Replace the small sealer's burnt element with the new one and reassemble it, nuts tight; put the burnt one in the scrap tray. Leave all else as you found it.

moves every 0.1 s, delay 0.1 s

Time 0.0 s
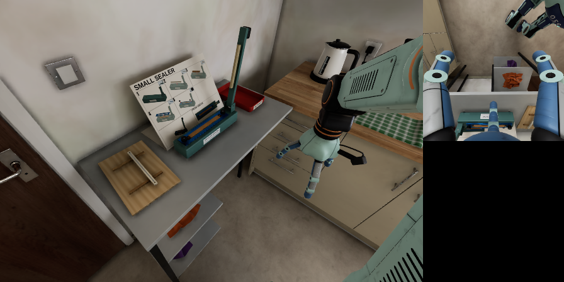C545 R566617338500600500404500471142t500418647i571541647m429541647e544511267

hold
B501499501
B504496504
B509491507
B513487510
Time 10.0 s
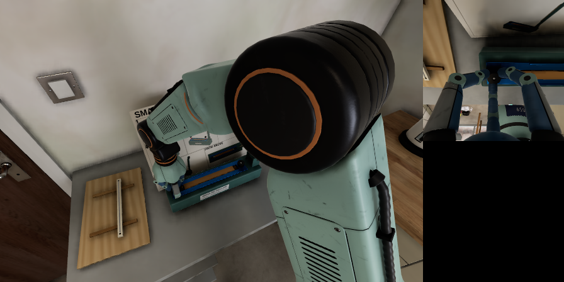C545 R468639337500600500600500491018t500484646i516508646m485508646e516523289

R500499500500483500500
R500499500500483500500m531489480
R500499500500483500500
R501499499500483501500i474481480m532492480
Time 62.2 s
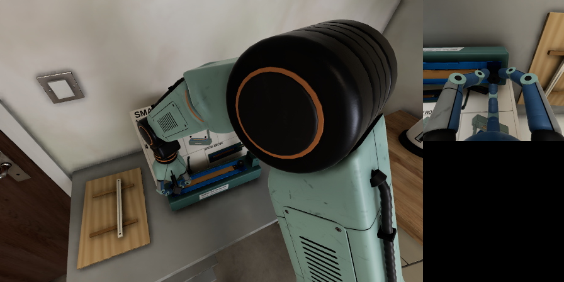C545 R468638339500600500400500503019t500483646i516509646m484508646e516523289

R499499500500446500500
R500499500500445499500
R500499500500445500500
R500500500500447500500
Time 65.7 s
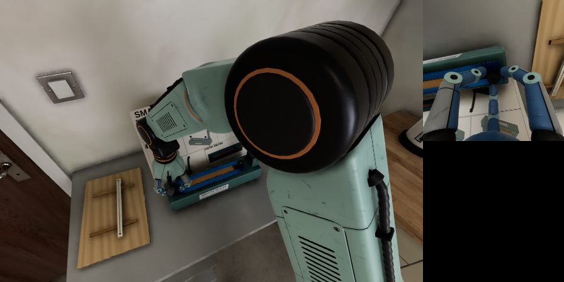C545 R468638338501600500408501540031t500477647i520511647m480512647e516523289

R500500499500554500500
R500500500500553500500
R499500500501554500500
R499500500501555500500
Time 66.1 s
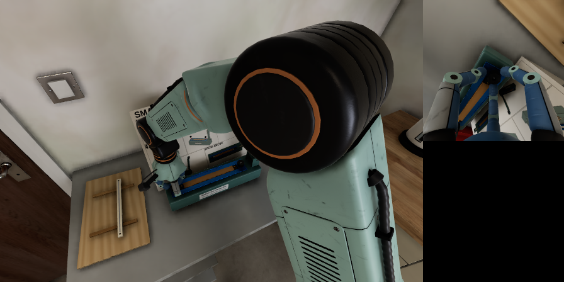C545 R467638338501600500467500594031t500477647i520511647m480512647e516523289

R500500500500554501500
R500500500500553501500t500505500i495497500m505497500
R500500500500554500500
R499500500500551500500t500505500i495497500m505497500
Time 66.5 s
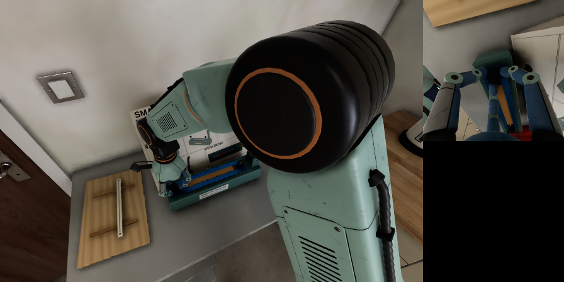C545 R467638338500600500547500588026t500479647i519510647m482510647e516523289

R500500500500531500500t500505500i499500500
R500500500500508500500t500505500m501499499
R500500500500480500500t500502499i494498498m505496498
R500500500500459500500t500506497i488494495m510493495
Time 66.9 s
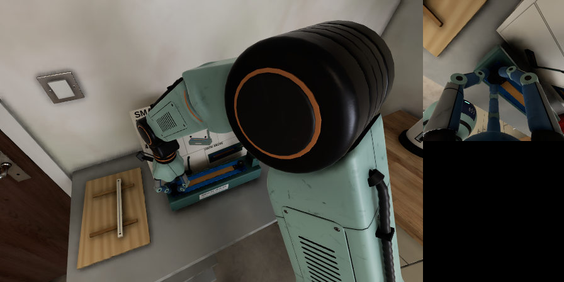C545 R467638338500600500572500569022t500483647i518509647m483511647e516523289

R501500500500451500500t500509495i485491492m515491492
R501500500500449500500t500510495i485490492m516492492
R500500500500450500500m516493492
R500500500500448500500t500510495i486491492
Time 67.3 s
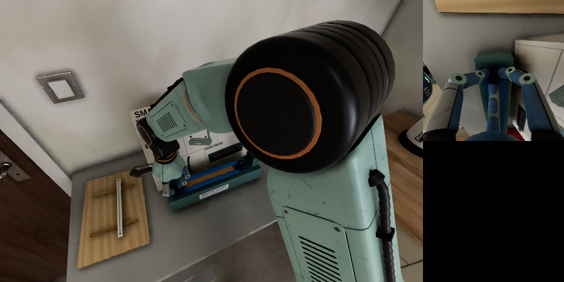C545 R467638338500600500507500600019t500484646i516508647m484509647e516523289

R500500500500449500500m515493492
R501500500500450500500
R500500500500449500500
R500500500500450500500
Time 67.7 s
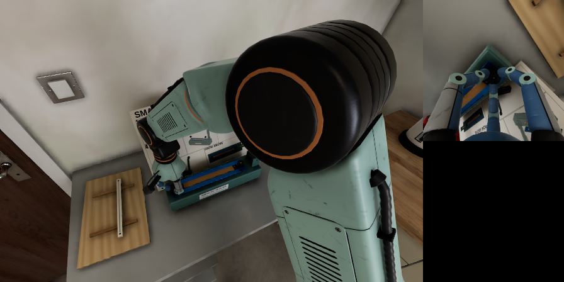C545 R467638338500600500435500576019t500484646i516508647m485509647e516523289

R500500500500449500500
R500500500500449500500
R500500501500448499500
R500500501500449499500
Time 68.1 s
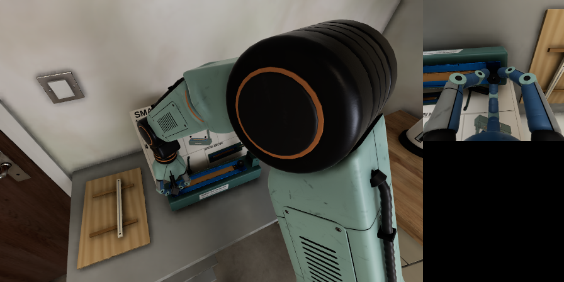C545 R467638338500600500400500508019t500483646i516508647m485509647e516523289

R500500500500450500500m515494493
R500500500500449500500
R500500500500449500500
R499500500500453500500
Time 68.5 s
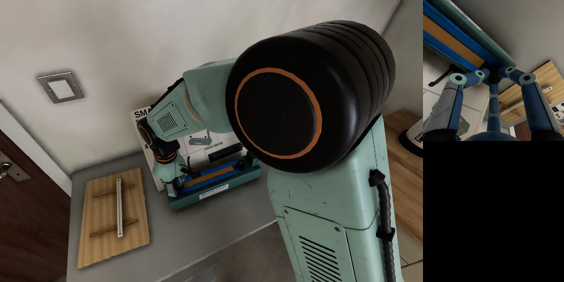C545 R468638339500600500417500444019t500484646i516508647m485510647e516523289

R500500500500472500500
R500500500500490500500
Rt500508496i487494493m512494494
Rt500507497i489495495m510495496
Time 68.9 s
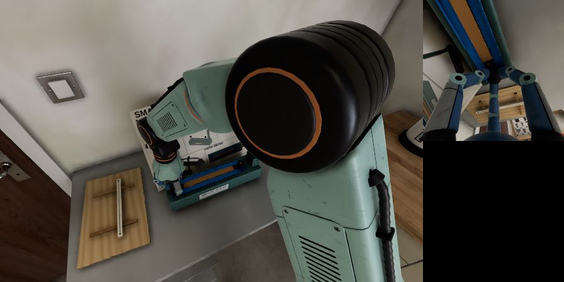C545 R467638339500600500451500413019t500484646i516508647m485510647e516523289

R500500500500498500500
R500499500500481500500
R500499500500463500500
R500499500500457500500i488494494m511495494
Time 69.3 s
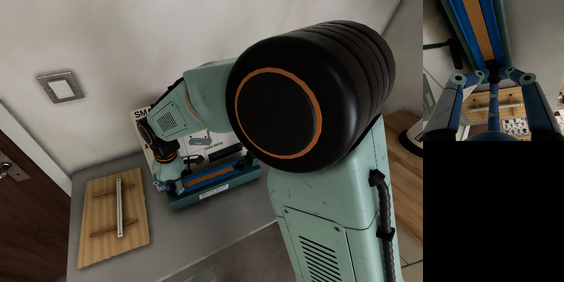C545 R467638339500600500470500405019t500483646i516508647m485510647e516523289

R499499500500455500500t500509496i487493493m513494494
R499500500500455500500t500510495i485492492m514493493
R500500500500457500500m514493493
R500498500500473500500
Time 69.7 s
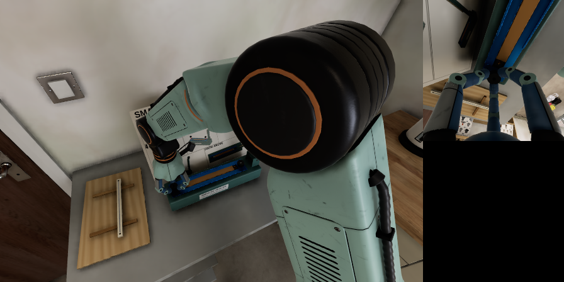C545 R467638339500600500536500407019t500484646i516508647m485510647e516523289

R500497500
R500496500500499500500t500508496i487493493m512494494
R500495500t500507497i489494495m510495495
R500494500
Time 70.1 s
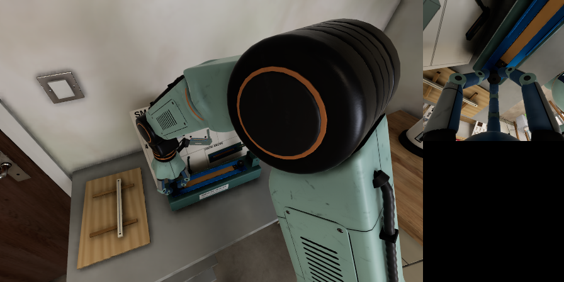C545 R467636339500600500550500414019t500484646i516508647m485510647e516523289

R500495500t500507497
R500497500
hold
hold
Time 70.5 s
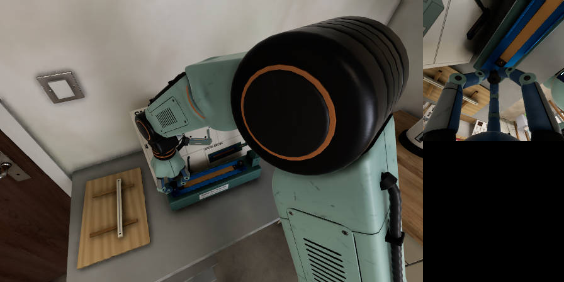C545 R467634339500600500550500414019t500483646i517508647m485510647e517522288

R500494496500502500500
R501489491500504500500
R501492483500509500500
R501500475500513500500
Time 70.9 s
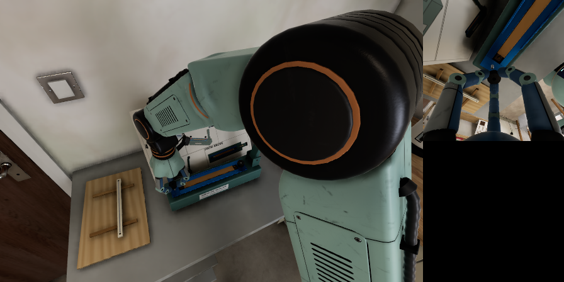C545 R467632336500600500546500411019t500483646i517508647m485510647e518521286

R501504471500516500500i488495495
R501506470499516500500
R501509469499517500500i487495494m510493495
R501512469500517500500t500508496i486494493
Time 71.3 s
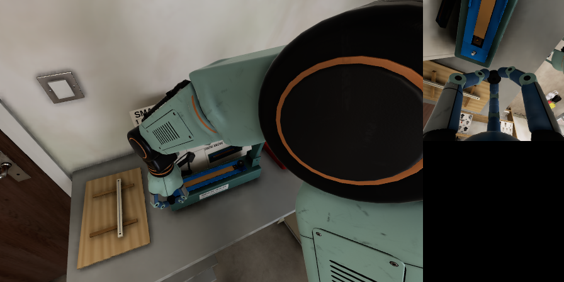C545 R468634323500600500524500403019t500483646i517508647m485510647e521518281

R501515469500516500500m511493494
R501518470499516500500t500509496i486493493m512493494
R502521469499517500500i485493492m513493493
R502522470500516500500t500510495i485492492m514492493
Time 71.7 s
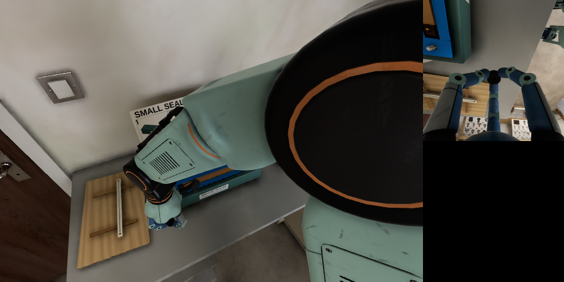C545 R468641310500600500498500400019t500483646i516508647m485510647e520517277

R501523477500512500500
R500522484499508500500
R500520492499505500500
R500518497
